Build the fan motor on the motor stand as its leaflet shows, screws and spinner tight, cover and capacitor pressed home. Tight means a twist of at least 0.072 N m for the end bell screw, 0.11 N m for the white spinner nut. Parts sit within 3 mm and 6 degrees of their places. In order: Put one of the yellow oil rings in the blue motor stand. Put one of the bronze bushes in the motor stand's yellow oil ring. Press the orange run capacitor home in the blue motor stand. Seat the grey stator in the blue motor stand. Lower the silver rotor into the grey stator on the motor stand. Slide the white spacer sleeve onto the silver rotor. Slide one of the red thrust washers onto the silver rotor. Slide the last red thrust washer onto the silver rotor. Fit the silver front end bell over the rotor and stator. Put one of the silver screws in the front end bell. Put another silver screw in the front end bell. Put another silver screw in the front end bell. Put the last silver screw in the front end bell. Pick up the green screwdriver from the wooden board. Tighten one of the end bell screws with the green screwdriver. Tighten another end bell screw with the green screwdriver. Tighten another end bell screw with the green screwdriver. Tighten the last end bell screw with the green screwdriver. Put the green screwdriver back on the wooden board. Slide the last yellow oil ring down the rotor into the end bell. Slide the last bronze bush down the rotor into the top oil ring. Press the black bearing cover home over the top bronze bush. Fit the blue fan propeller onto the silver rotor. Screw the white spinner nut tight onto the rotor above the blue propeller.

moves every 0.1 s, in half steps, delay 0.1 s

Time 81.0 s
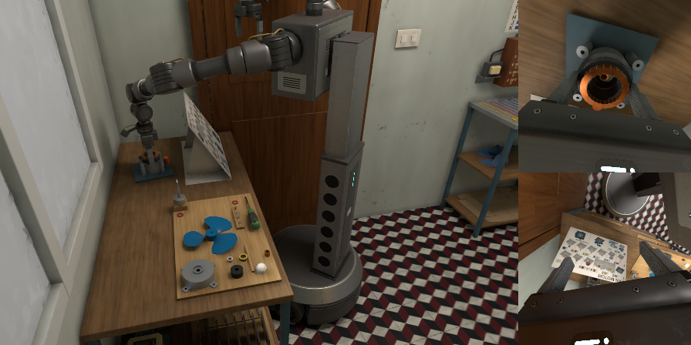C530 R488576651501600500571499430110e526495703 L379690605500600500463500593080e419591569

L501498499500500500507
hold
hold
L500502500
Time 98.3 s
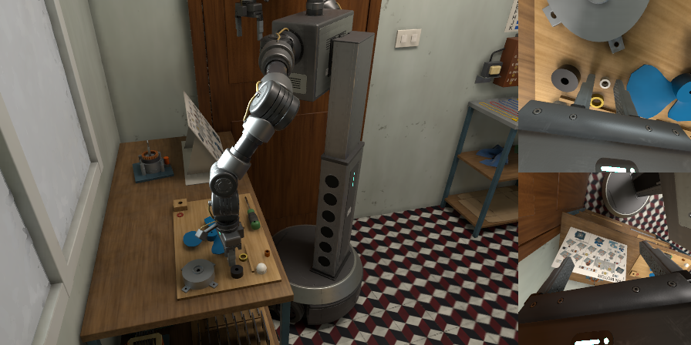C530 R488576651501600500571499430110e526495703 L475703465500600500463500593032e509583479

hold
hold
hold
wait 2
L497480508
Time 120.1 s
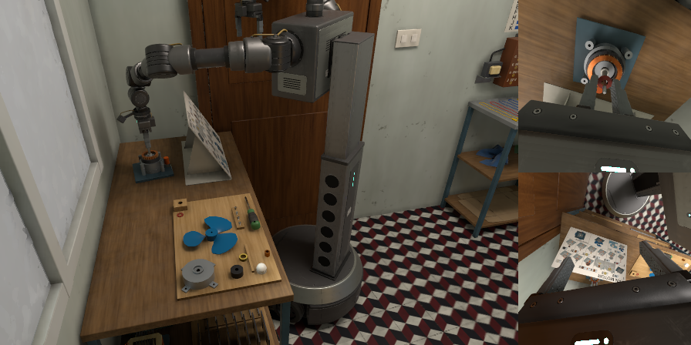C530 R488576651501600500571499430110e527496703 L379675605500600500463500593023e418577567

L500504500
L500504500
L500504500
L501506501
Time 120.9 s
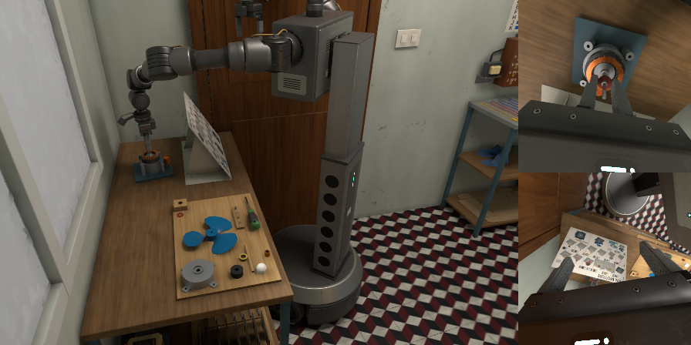C530 R488576651501600500571499430110e527496703 L379678605500600500463500593023e418579568

L501512499
L500512500
L500512500
L500510500
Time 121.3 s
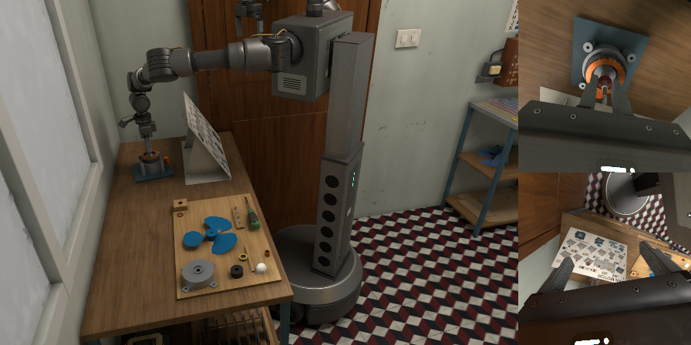C530 R488576651501600500571499430110e527496703 L379680605500600500463500593023e418581568

L501510501
L501512501
L500512500
L500510500
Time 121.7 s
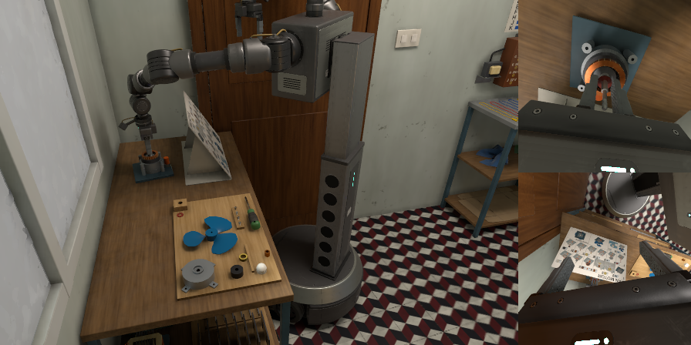C530 R488576651501600500571499430110e527496703 L379683605500600500463500593023e418582569

hold
hold
hold
L500498500500500500510
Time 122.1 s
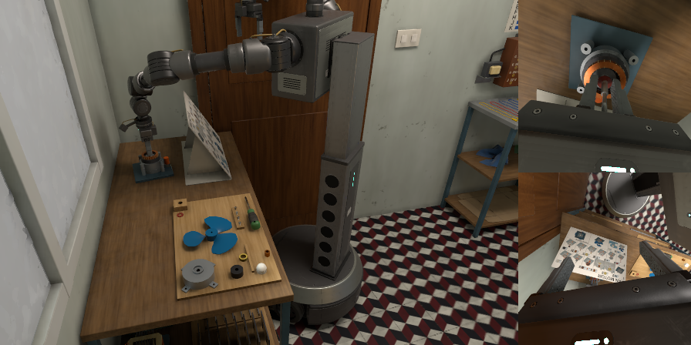C530 R488576651501600500571499430110e527496703 L379684605500600500463500593023e418583569

L500498500500500500508
hold
L500500500
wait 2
L501476499
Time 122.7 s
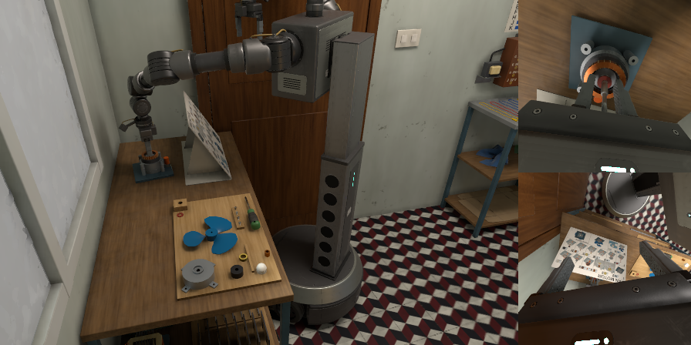C530 R488576651501600500571499430110e527496703 L379684605500600500463500593031e418583569

L501450499
L503416497
L508402490500496500509e500434467
L519410467500486500500
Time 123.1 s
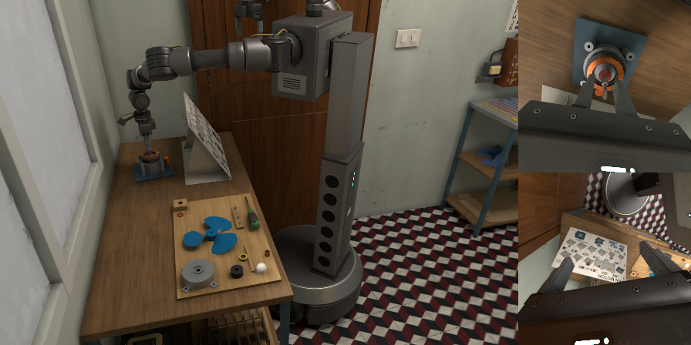C530 R488576651501600500571499430110e526496703 L380672605500600500463500593031e418573564

L534436439499474499500
L548480416499466499500
L551514408500462500500
L551542405500462500500
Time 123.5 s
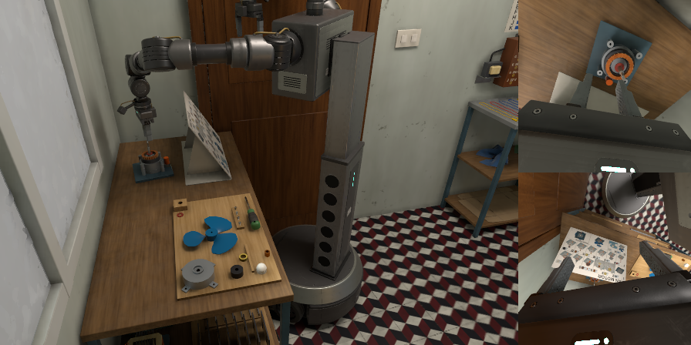C530 R488576651501600500571499430110e526495704 L387662592499600500447500585040e422569545

L550554412501464499500
L551560413500464497500
L551562413499464499500e535528428
Re501502499 L549562415500464500500e539522432
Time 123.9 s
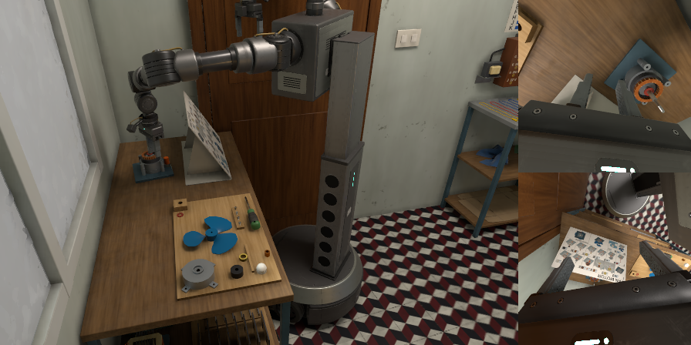C530 R488576651501600500571499430110e526496703 L397673574500600500427500568040e429575529

L549562415500466500500
L550560412500464500500
L551558410500464500500
L554546408500462500500
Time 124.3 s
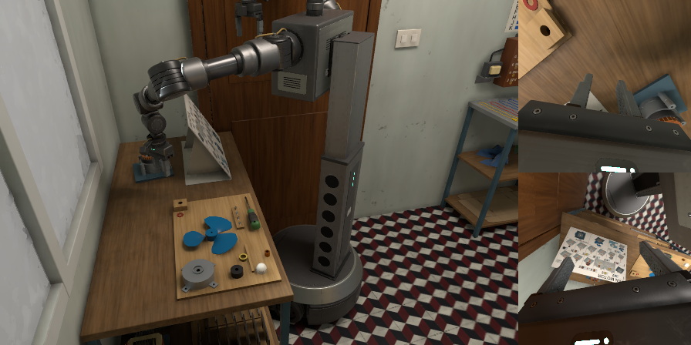C530 R488576651501600500571499430110e526496703 L407686556500600500412500547040e437580516

L554532405500460500500
L556516404501460501500
L556508404501460501500
L551512413500464500500
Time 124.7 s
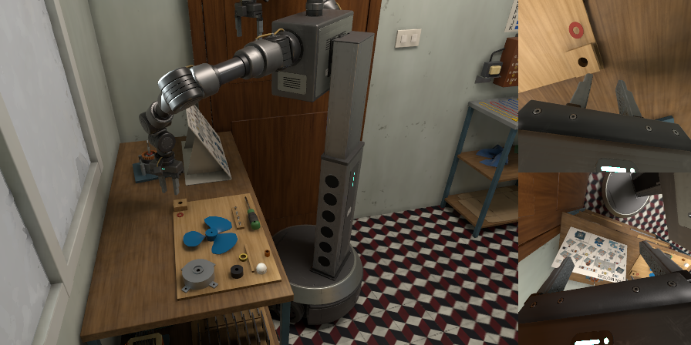C530 R488576651501600500571499430110e526496703 L419692534500600500402500518040e450580502

L543522426500470500500
L526528452500480500500
L513528475500488500500
L503518492
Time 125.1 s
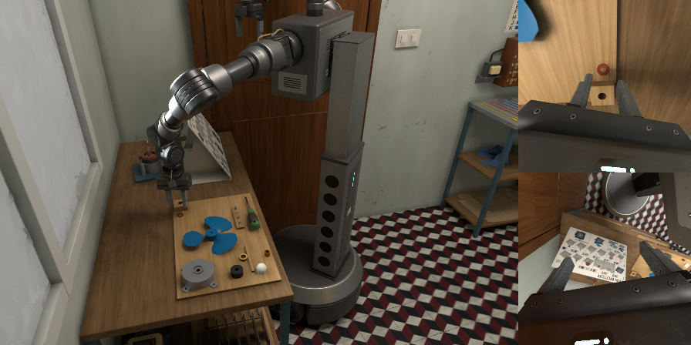C530 R488576650501600500571499430110e526496703 L425696524500600500400500503040e455580498

hold
hold
hold
L501502501
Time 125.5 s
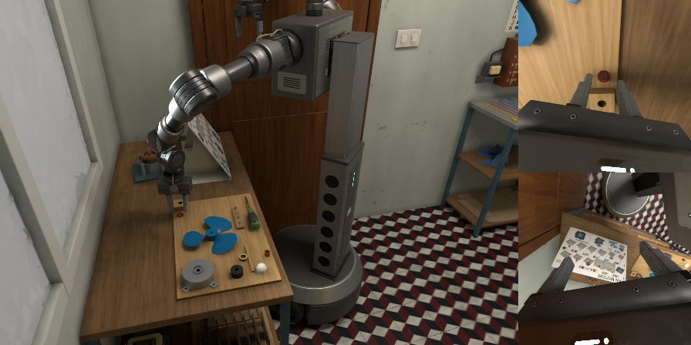C530 R488576651501600500571499430110e526496703 L425698523500600500400500502040e455580498

L501506501
L500510500
L500512500
L501512501
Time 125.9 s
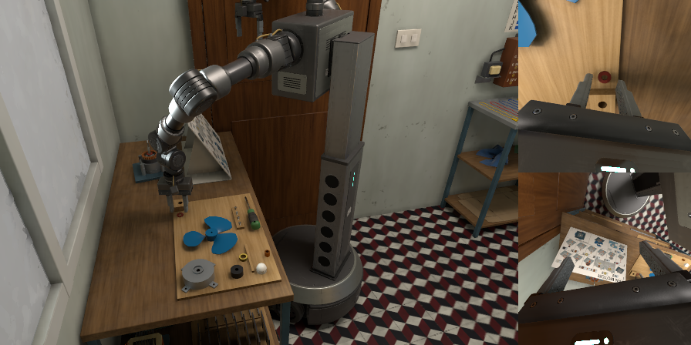C530 R488576651501600500571499430110e526496703 L425699523500600500400500502040e454581499

L501510501
L500510500
L500510500
L500510500
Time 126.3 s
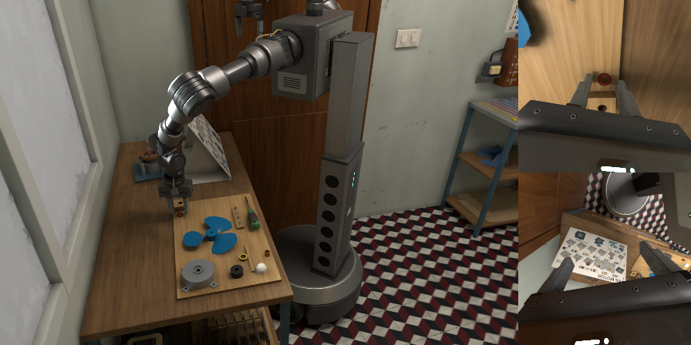C530 R488576651501600500571499430110e526496703 L425701523500600500400500502040e453582500

L500508500
L500506500
L501504501
L501504501
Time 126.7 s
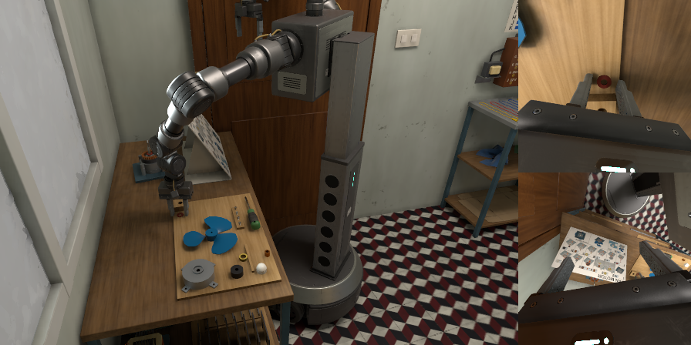C530 R488576651501600500571499430110e526496703 L425703523500600500400500502040e452582500

hold
L500500500
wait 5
L500500500500500500479
hold
L500498500
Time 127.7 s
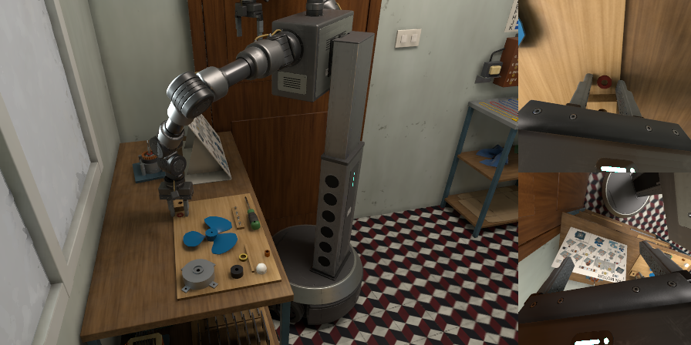C530 R488576651501600500571499430110e526496703 L425703523500600500400500502038e452582501

hold
hold
hold
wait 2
L500478500
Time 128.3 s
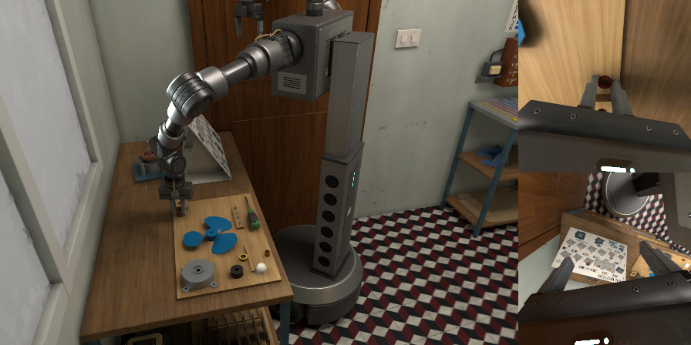C530 R488576651501600500571499430110e526496703 L425703523500600500400500502022e452582500

L497456506
L486442526
L472444552
L457460577
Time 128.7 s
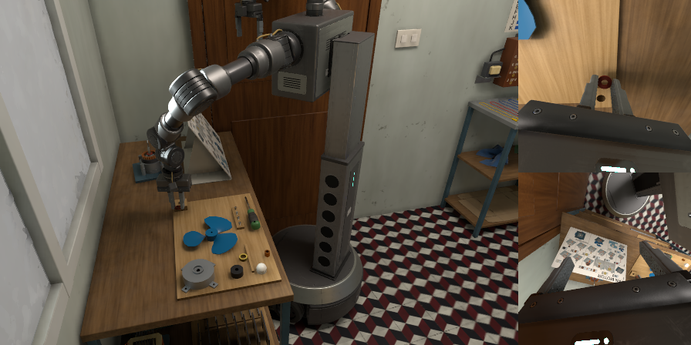C530 R488575650501600500571499430110e526496703 L422692530500600500400500502022e454579499

L448478591
L446480595
L447470594
L450456588
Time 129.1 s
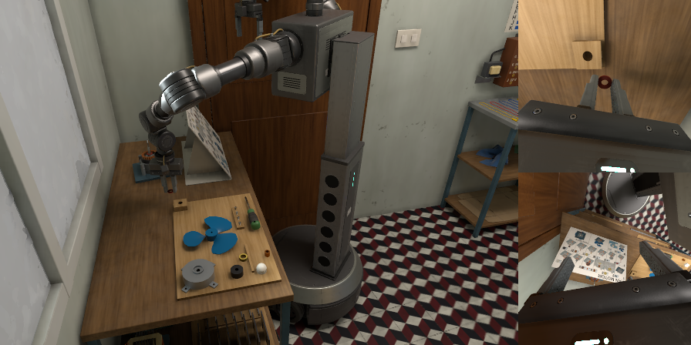C530 R488576651501600500571499430110e526496703 L412688546500600500400500502022e443581509

L455448584e449486557
L456442583
L454440583
L454440583
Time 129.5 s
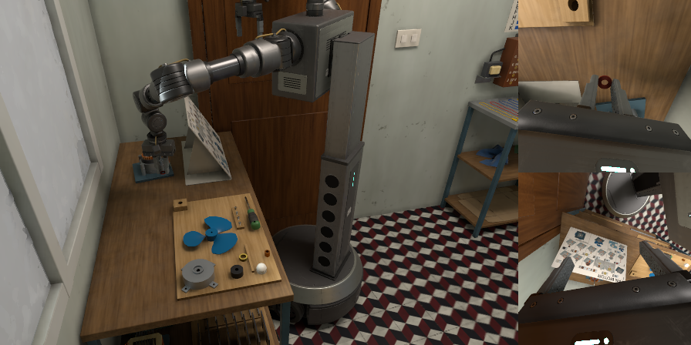C530 R488576651501600500571499430110e526496703 L403677563500600500400500502022e434578520

L454440583
L455440581
Re499500499 L455442581e459466577
L455446584e462448586
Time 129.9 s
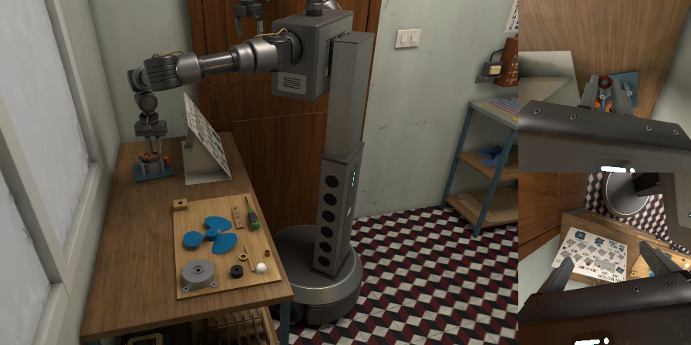C530 R488576650501600500571499430110e526496703 L392664582500600500400500502022e426574534

L452450587e466450593
L450462588e470468598
L453480586e474488596
L460502572
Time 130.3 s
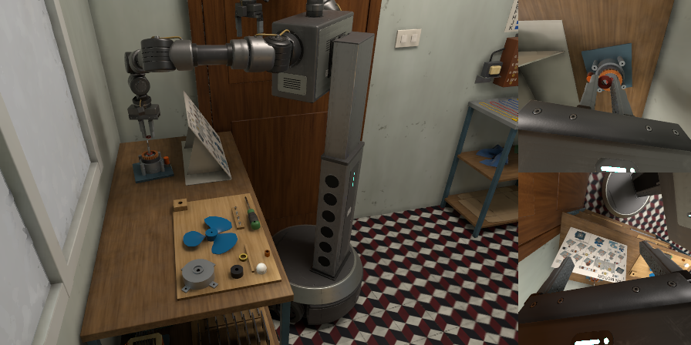C530 R488575651501600500571499430110e526495703 L383657599500600500400500502022e420566553

L469524555
L481528533
L492524515
L499516501
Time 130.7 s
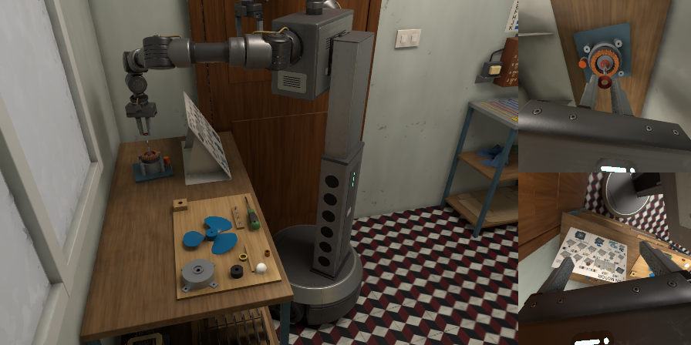C530 R488576651501600500571499430110e526495704 L379662605500600500400500502022e418570564

L501512499
L500510500
L500510500
L500508500
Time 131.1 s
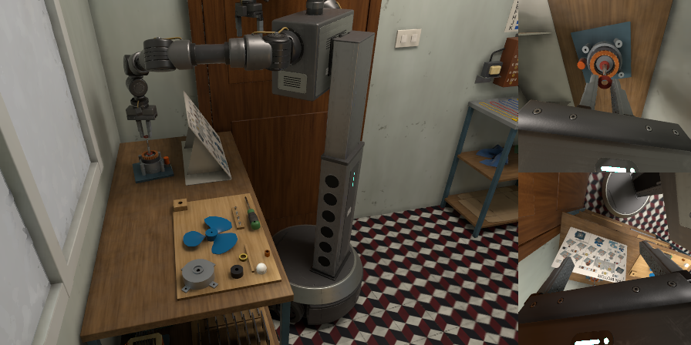C530 R488576651501600500571499430110e526495704 L379664605500600500400500502022e418571564

hold
hold
hold
L500502500
L500506500
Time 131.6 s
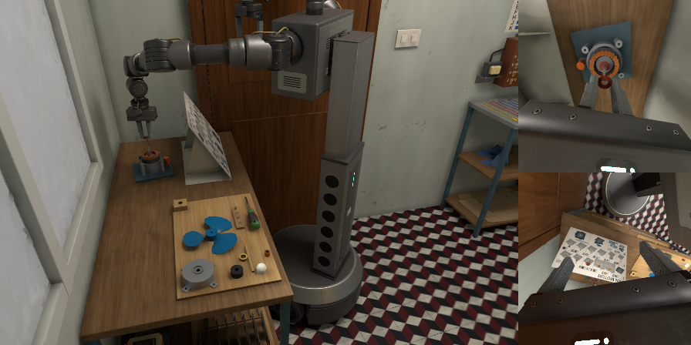C530 R488576651501600500571499430110e526495704 L379665605500600500400500502022e418572564

L500510500
L500512500
L500512500
L500510500
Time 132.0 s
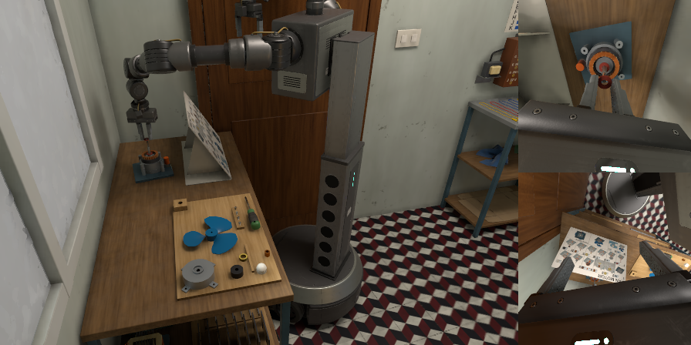C530 R488576651501600500571499430110e526495704 L379667605500600500400500502022e418573565

L501510501
L501510501
L501512501
L500512500
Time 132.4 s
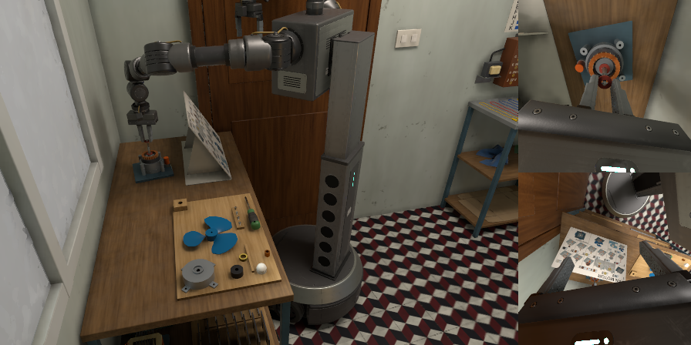C530 R488576651501600500571499430110e526495704 L379669605500600500400500502022e418574565

L500512500
L500510500
L500510500
L500512500
